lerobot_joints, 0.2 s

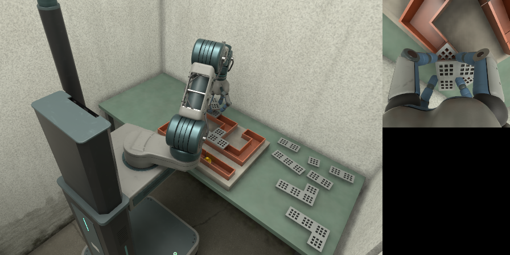R joints 68 -86 33 89 -1 58 -71, 535 -15 96, 0 1 -100, 0 100 1, 66, tips 0 -40 156, 42 0 157, 0 46 157, -43 0 157. Torso joints 565. Base. Camera -384 -527 857, 61 43 -66, 62 -78 6
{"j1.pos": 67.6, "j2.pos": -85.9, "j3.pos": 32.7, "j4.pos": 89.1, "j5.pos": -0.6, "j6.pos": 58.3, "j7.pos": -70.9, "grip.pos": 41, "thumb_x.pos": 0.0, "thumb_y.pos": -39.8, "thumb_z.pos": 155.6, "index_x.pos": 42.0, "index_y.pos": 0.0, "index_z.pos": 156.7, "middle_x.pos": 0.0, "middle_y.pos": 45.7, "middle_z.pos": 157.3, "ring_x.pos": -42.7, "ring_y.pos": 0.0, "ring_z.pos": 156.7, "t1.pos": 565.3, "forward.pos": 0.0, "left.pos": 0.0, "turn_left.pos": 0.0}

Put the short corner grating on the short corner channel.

{"j1.pos": 72.2, "j2.pos": -84.4, "j3.pos": 30.8, "j4.pos": 92.3, "j5.pos": -0.6, "j6.pos": 57.1, "j7.pos": -95.6, "grip.pos": 32, "thumb_x.pos": 0.0, "thumb_y.pos": -36.0, "thumb_z.pos": 154.9, "index_x.pos": 29.1, "index_y.pos": 3.0, "index_z.pos": 152.7, "middle_x.pos": 0.0, "middle_y.pos": 27.7, "middle_z.pos": 152.4, "ring_x.pos": -30.7, "ring_y.pos": 3.0, "ring_z.pos": 153.6, "t1.pos": 565.4, "forward.pos": 0.2, "left.pos": 0.0, "turn_left.pos": 0.0}
